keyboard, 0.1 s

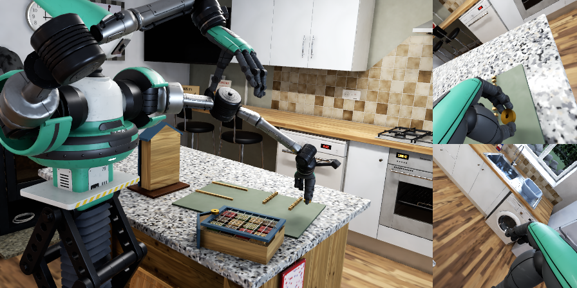R 49 82 899, 0 100 0, 89 0 -46, 96, tips 15 -12 123, 21 106 124, 4 106 125, -13 107 122, -28 104 102. L 367 530 1420, 1 100 -1, -27 0 -96, 19, tips 15 -29 124, 24 -63 126, 7 -64 125, -10 -40 63, -21 -39 56. Base. Camera 608, 1 23 97, 100 -5 0

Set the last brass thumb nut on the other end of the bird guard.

L> a10 r11 s17 q2 x15 thumb 0 -2 -1 index 0 1 -1 middle -1 2 0
